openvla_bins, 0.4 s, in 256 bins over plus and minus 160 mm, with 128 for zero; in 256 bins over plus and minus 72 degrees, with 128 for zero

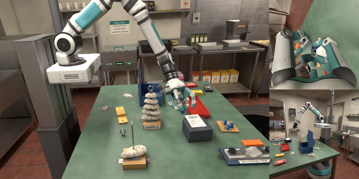R 230 91 861, 27 93 -24, 36 14 92, 40, tips 0 -49 147, 11 -6 143, -13 -17 93, -9 9 143, -47 -15 147. Base. Camera 633, -5 -91 -41

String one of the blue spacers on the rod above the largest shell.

54 124 87 129 145 135 41 128 128 128 128 128 128 128 128 128 128 128 128 128 128 128 128 128 128
